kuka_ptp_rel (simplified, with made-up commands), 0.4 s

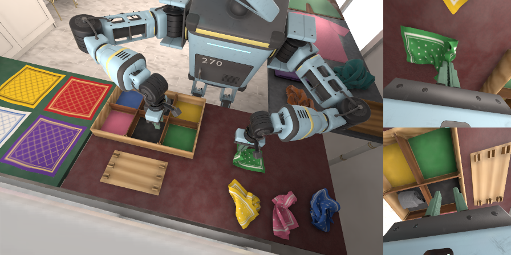R joints 120 49 -101 119 93 -83 -20, 426 -209 168, 0 1 -100, 100 -1 0, 30. L joints 103 43 -93 118 80 -85 -104, 417 165 100, 0 0 -100, 1 -100 0, 2. Torso joints 447. Base. Camera 785 -43 793, -51 -4 -86, -22 97 9

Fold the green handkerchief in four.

R: PTP_REL {A1 -0.02, A2 0.01, A3 0.00, A4 -0.05, A5 0.00, A6 0.01, A7 -0.06}
L: PTP_REL {A1 -0.56, A2 -1.30, A3 -0.40, A4 -0.73, A5 -0.71, A6 0.40, A7 0.68}
L: GRIP(3.2)
